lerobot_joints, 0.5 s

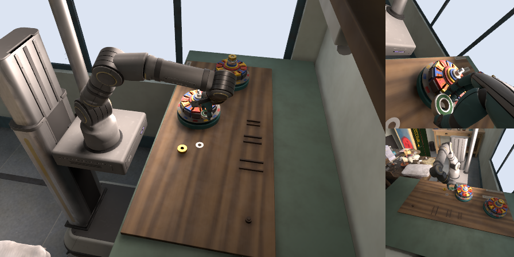R joints 31 28 34 76 19 94 -111, 458 37 126, 0 0 -100, -37 93 0, 32, tips 13 16 104, 20 62 106, 5 60 105. Torso joints 446. Base. Camera 545 -699 765, -13 71 -69, 98 18 0
{"j1.pos": 31.2, "j2.pos": 28.2, "j3.pos": 34.1, "j4.pos": 76.0, "j5.pos": 19.1, "j6.pos": 93.6, "j7.pos": -111.1, "grip.pos": 40, "thumb_x.pos": 12.6, "thumb_y.pos": 16.3, "thumb_z.pos": 104.3, "index_x.pos": 20.1, "index_y.pos": 61.7, "index_z.pos": 105.7, "middle_x.pos": 5.5, "middle_y.pos": 60.4, "middle_z.pos": 104.6, "t1.pos": 446.0, "forward.pos": 0.0, "left.pos": 0.0, "turn_left.pos": 0.0}

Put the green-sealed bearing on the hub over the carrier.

{"j1.pos": 25.3, "j2.pos": 16.7, "j3.pos": 39.6, "j4.pos": 87.2, "j5.pos": 26.3, "j6.pos": 86.0, "j7.pos": -101.2, "grip.pos": 21, "thumb_x.pos": 14.7, "thumb_y.pos": 34.1, "thumb_z.pos": 100.3, "index_x.pos": 18.8, "index_y.pos": 51.0, "index_z.pos": 103.6, "middle_x.pos": 5.3, "middle_y.pos": 53.8, "middle_z.pos": 102.7, "t1.pos": 446.0, "forward.pos": 0.0, "left.pos": -0.1, "turn_left.pos": 0.0}
